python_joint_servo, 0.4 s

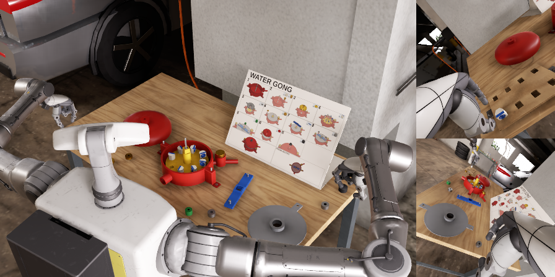R joints 47 78 -33 98 112 -73 -39, 613 -399 174, 0 0 -100, 39 92 0, 24, tips 15 23 122, 17 78 124, 7 47 80, -11 44 72. L joints 8 75 2 80 86 -62 -20, 555 712 72, 0 0 -100, -98 18 0, 19, tips 15 -26 134, 16 -75 135, 7 -48 80, -10 -44 72. Torso joints 676. Base. Camera -535 -661 1273, 66 43 -62, 52 -85 -3
right.servo_j([0.822, 1.367, -0.571, 1.718, 1.950, -1.268, -0.689])
right.gripper.move(0.024)
right.move_thumb(0.015, 0.023, 0.122)
right.move_index(0.017, 0.078, 0.124)
right.move_middle(0.007, 0.047, 0.080)
right.move_ring(-0.011, 0.044, 0.072)
left.servo_j([0.146, 1.317, 0.039, 1.397, 1.502, -1.087, -0.352])
left.gripper.move(0.019)
left.move_thumb(0.015, -0.026, 0.134)
left.move_index(0.016, -0.075, 0.135)
left.move_middle(0.007, -0.048, 0.080)
left.move_ring(-0.010, -0.044, 0.072)
torso.move(0.676)
base.move(0.000, 0.000, 0.000)

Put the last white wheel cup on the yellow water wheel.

right.move_thumb(0.014, 0.022, 0.122)
left.servo_j([0.106, 1.282, 0.028, 1.440, 1.461, -1.039, -0.324])
